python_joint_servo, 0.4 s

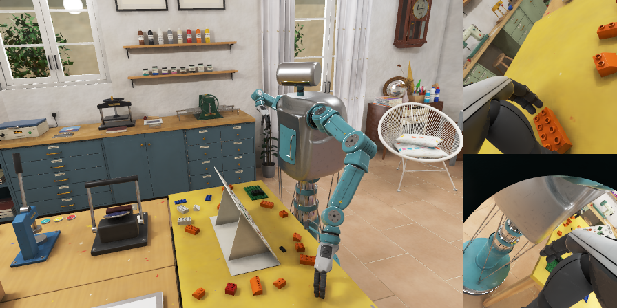R joints -54 41 89 136 129 -115 -74, 102 -398 291, 1 0 -100, 0 100 0, 96, tips 15 -12 123, 21 106 124, 4 106 125. L joints 61 84 -105 67 54 -18 77, 348 722 28, 0 0 -100, -62 -78 0, 76, tips 15 -1 124, 21 -92 125, 4 -92 125. Torso joints 336. Base. Camera 795 1385 756, -23 -92 -33, -96 26 -5
right.servo_j([-0.946, 0.709, 1.558, 2.377, 2.254, -2.005, -1.296])
right.gripper.move(0.096)
right.move_thumb(0.015, -0.012, 0.123)
right.move_index(0.021, 0.106, 0.124)
right.move_middle(0.004, 0.106, 0.125)
left.servo_j([1.071, 1.465, -1.829, 1.161, 0.936, -0.320, 1.340])
left.gripper.move(0.076)
left.move_thumb(0.015, -0.001, 0.124)
left.move_index(0.021, -0.092, 0.125)
left.move_middle(0.004, -0.092, 0.125)
torso.move(0.336)
base.move(0.000, 0.000, 0.000)

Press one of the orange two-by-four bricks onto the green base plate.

left.servo_j([1.054, 1.447, -1.833, 1.138, 0.926, -0.303, 1.361])
left.gripper.move(0.057)
left.move_thumb(0.015, -0.012, 0.124)
left.move_index(0.021, -0.083, 0.125)
left.move_middle(0.004, -0.083, 0.125)
